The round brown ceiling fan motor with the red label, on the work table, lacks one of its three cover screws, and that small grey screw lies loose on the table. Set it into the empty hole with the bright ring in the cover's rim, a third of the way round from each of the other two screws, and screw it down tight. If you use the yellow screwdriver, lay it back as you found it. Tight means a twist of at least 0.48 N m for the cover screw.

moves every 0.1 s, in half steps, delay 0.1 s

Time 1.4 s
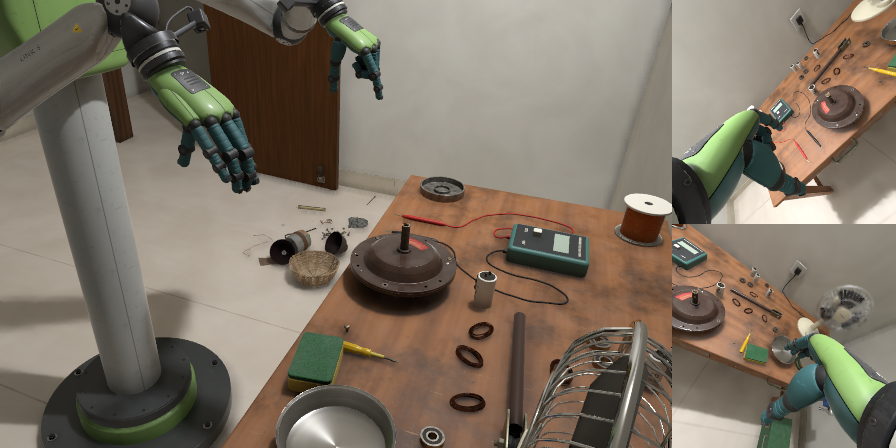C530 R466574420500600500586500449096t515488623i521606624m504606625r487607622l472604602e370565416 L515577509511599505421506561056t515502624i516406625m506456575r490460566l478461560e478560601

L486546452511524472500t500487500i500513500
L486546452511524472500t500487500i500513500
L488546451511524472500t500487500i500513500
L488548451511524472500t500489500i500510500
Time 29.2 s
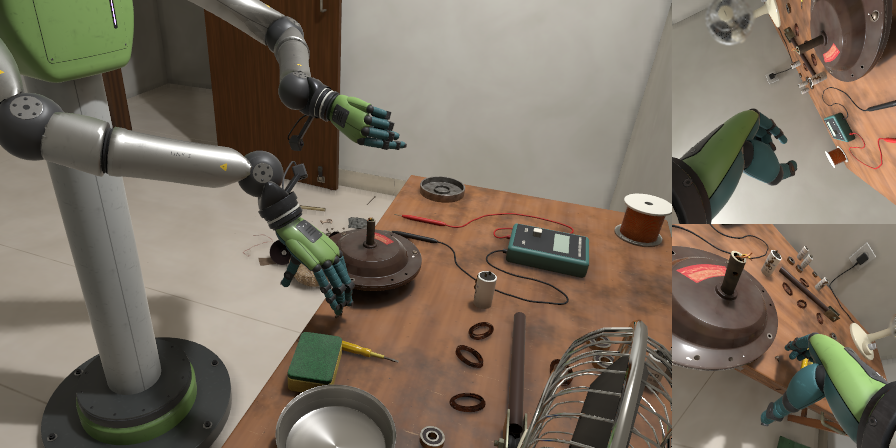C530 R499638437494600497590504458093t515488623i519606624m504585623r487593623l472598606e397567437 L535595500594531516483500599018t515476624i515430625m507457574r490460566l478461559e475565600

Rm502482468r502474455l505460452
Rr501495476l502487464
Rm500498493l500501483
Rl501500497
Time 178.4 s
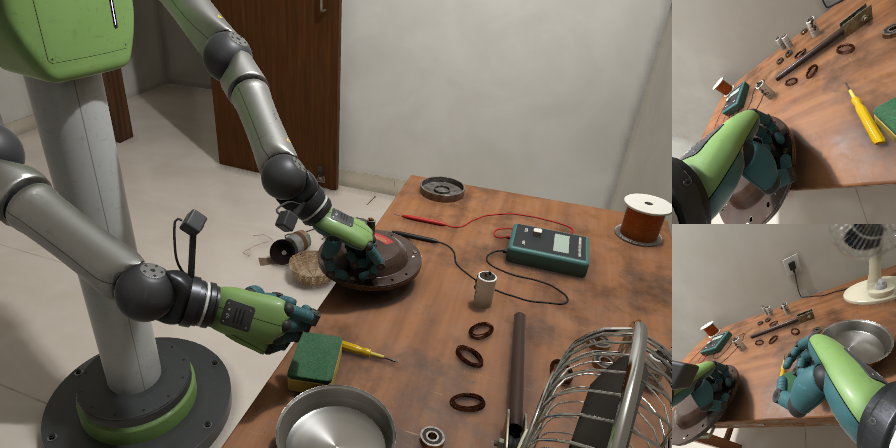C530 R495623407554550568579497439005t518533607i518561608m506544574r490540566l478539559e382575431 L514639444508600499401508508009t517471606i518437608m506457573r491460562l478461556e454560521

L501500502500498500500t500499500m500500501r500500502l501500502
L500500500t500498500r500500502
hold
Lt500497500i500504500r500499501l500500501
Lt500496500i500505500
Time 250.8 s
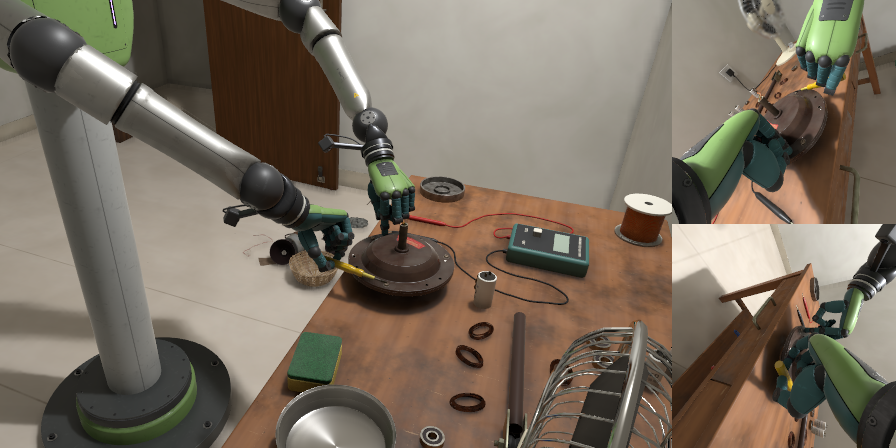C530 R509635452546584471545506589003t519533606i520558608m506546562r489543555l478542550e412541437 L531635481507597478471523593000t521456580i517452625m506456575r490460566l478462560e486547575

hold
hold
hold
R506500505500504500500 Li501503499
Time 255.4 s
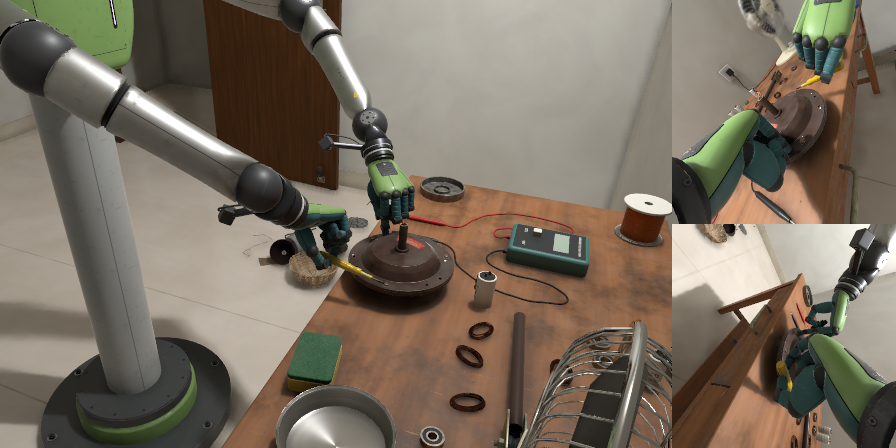C530 R507632450545587481540499592003t518533606i518558608m506546562r489543555l478542550e409542433 L531635482507597478472523593000t521456580i516448626m506456575r490460566l478462560e487547575

R501500502 Li498495501
hold
Li498496500
Li499497500
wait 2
L498506501i499498500
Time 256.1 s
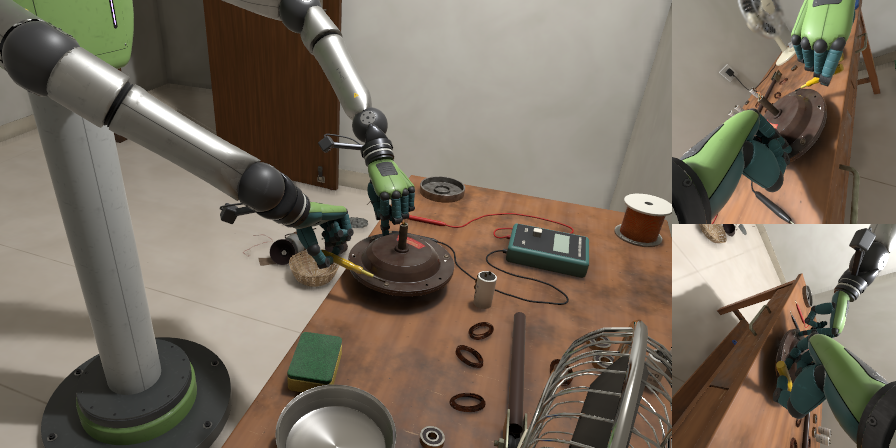C530 R508632451545587481540499592003t518533606i518558608m506546562r489543555l478542550e409542434 L531635482507597478472523593000t521456580i517449626m506456575r490460566l478462560e487547575

R500502500
R500506500 Li499498500
R500506500 L498508501
R500506500
R500506500
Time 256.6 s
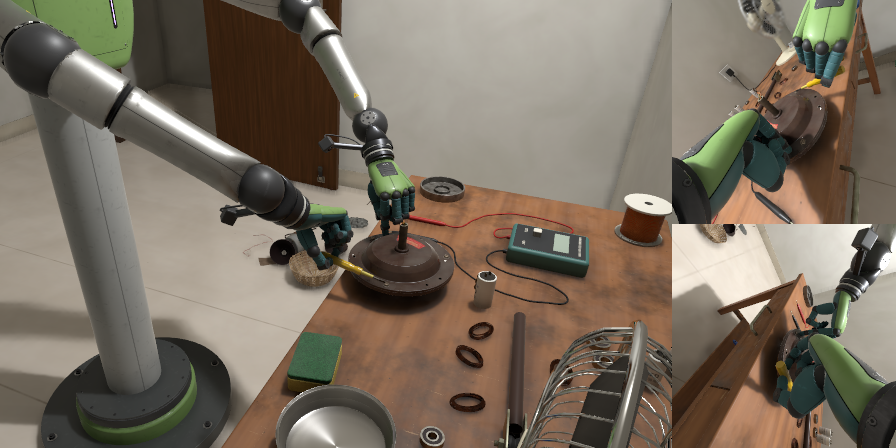C530 R508633451545587481540499592003t518533606i518558608m506546562r489543555l478542550e409543435 L531635481507597478471523593000t521456580i517450625m506456575r490460566l478462560e486547575

R500506500 Li499497500
Li499497500
Li499497500
Li499497500
Li499497500
Li499497500
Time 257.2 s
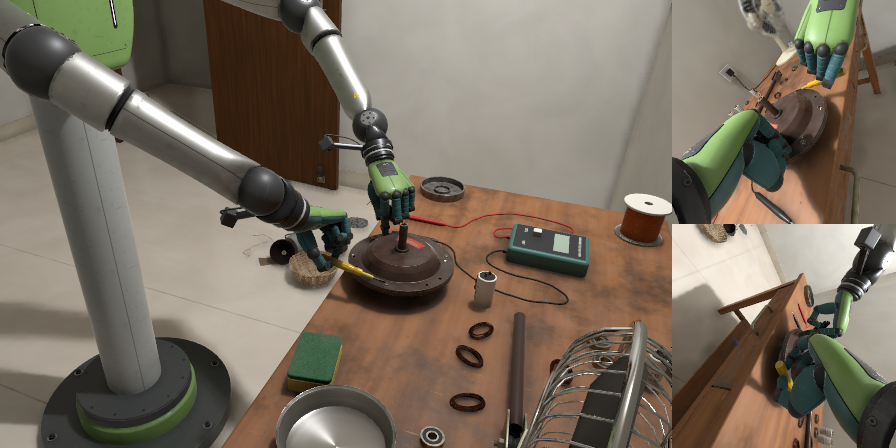C530 R507634451545587481540499592003t518533606i518558607m506546562r489543555l478542550e409544435 L531635481507597478471523593000t521456580i517450625m506456575r490460566l478462560e486547575

Li499497500
Li499497500
Li499497500
R502498501 Li499497500
R502496501 Li499497500
Li499497500
R499500498501498502500
R499502498502498506500
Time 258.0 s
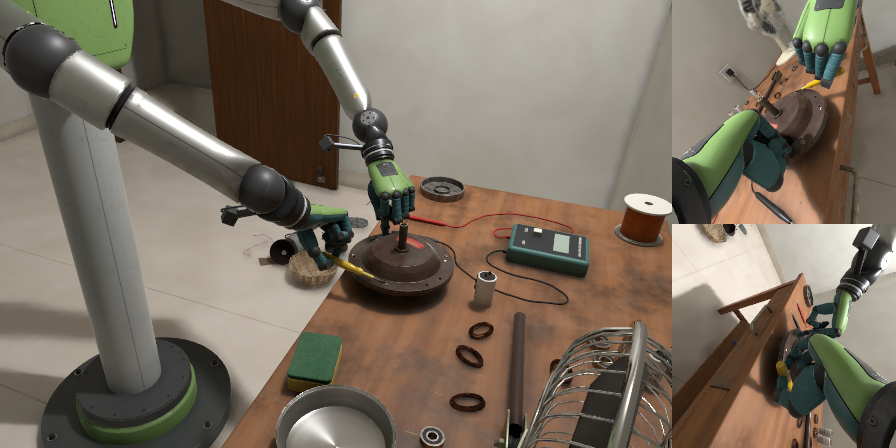C530 R508633451545587481540499592003t518533606i518558607m506546562r489543555l478542550e410544435 L531635481507597478471523593000t521456580i517450625m506456575r490460566l478462560e486547575

R500504500502500508500
R502502499502500506500
Li499497500
hold
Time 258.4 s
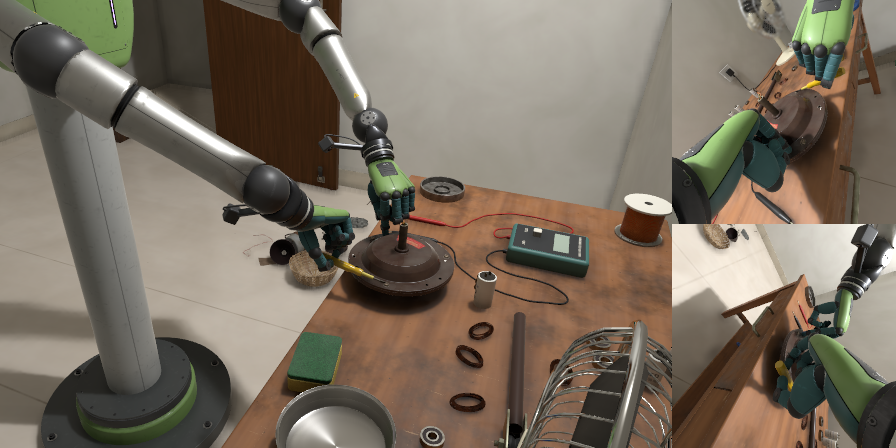C530 R508634451542589483539500592003t518533606i518558607m506546562r489543555l478542550e411544437 L531635481507597478471523593000t521456580i517450625m506456575r490460566l478462560e486547575

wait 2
R504500505501506502500
R504500507501510502500
R507500508500512500500e499500498
R507502508500512500500 Li499497500
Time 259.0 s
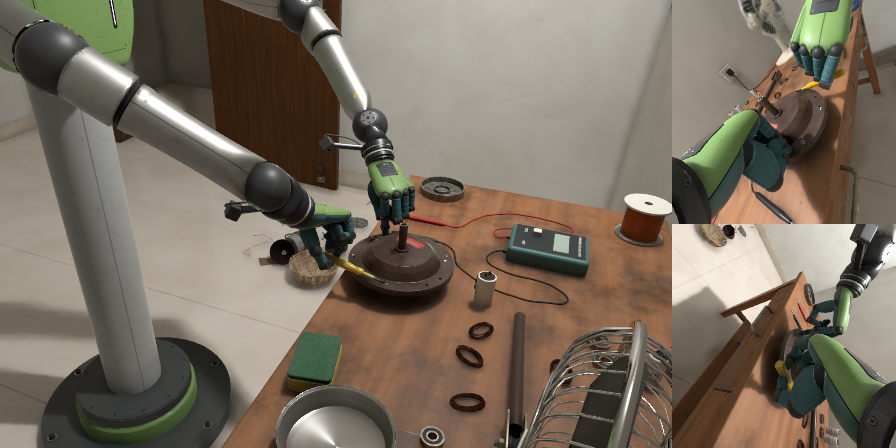C530 R508634452540590481543500590003t518533606i518558607m506546562r489543555l478542550e411543437 L531635481507597478471523593000t521456580i517450625m506456575r490460566l478462560e486547575

hold
hold
Rt500507497i502492496 Li499497500
Rt500509496i502491495
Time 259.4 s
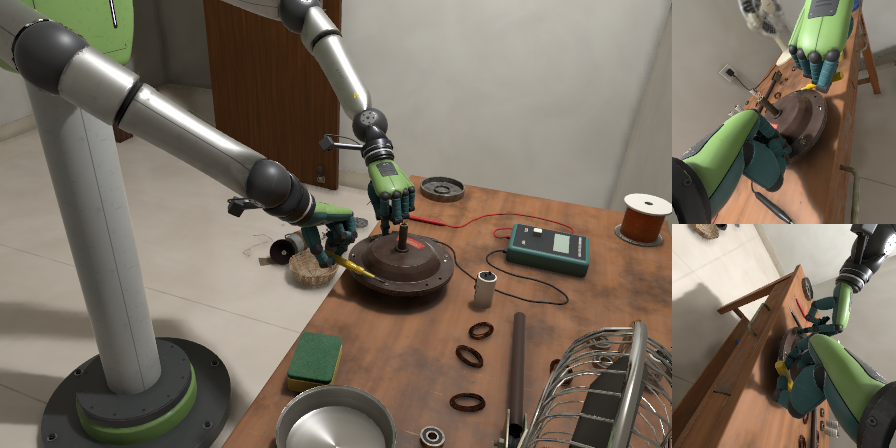C530 R509634453539589479547500588003t518533606i518558607m506546562r489543555l478542550e412543437 L531635481507597478471523593000t521456580i517450625m506456575r490460566l478462560e486547575

Rt500511495i502488494
R503500503502504499500t499507497i501492496
R506498505502508501500t500508496
R506500507501510502500t500510495i502490494 Li499496500
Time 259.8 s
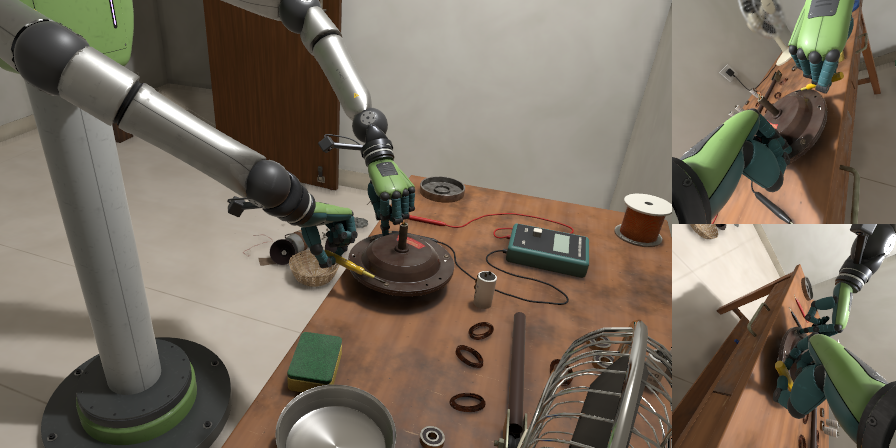C530 R509634453539590479548499588003t518533606i518558608m506546562r489543555l478542550e411543437 L531635481507597478471523593000t521456580i517450625m506456575r490460566l478462560e486547575

R506502507500508500500t500511494i502489493
R505500503500504500500t501513493i503487492
Rt501514492i503486491
Rt501515492i503485491
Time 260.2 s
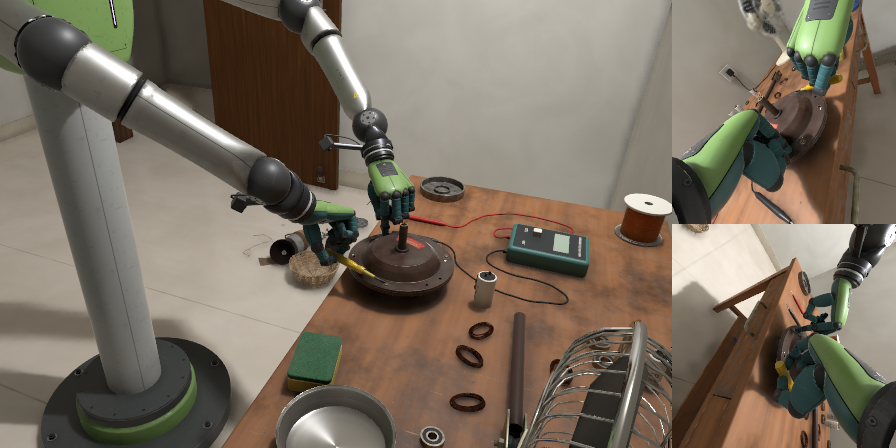C530 R509634454537590477553499585003t518533606i518558608m506546562r489543555l478542550e412542438 L531635481507597478471523593000t521456580i517449625m506456575r490460566l478462560e486547575

hold
hold
R506502505500504500500
R507502508500508500500
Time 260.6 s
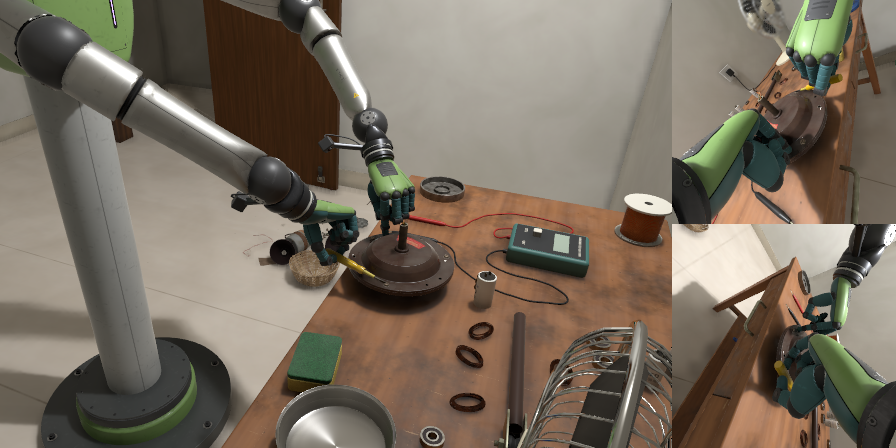C530 R509634454537590477553499585003t518533606i519558608m506546562r489543555l478542550e413541438 L531635481507597478471523593000t521456580i517449625m506456575r490460566l478462560e486547575

R507498508501508502500 Li499497500
R509500508501508502500 Li499497500
hold
hold
